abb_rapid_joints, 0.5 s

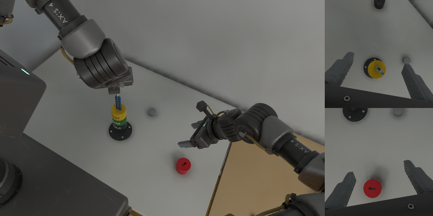R joints 106 49 -115 118 -44 11 -103, 479 -196 174, 5 51 -86, 100 -10 0, 84. L joints 138 -7 -115 123 -70 17 70, 441 92 300, 38 34 -86, 67 -75 0, 84. Torso joints 735. Base. Camera 63 -226 863, 55 19 -81, 47 -87 11
T_ROB_R: MoveAbsJ [106.3,48.9,-115.2,118.2,-44.0,11.5,-102.9], vmax, fine, tool0;
T_ROB_R: g_MoveTo 84.5;
T_ROB_L: MoveAbsJ [138.4,-6.9,-115.4,123.1,-70.4,17.4,70.5], vmax, fine, tool0;
T_ROB_L: g_MoveTo 84.5;
Set_torso [735.0];
Set_base [0.0,0.0,0.0];

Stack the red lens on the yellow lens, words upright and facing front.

T_ROB_R: MoveAbsJ [104.5,45.3,-120.2,132.2,-53.0,-15.2,-58.2], vmax, fine, tool0;
T_ROB_L: MoveAbsJ [134.7,25.8,-122.8,134.0,-66.3,-6.9,21.2], vmax, fine, tool0;
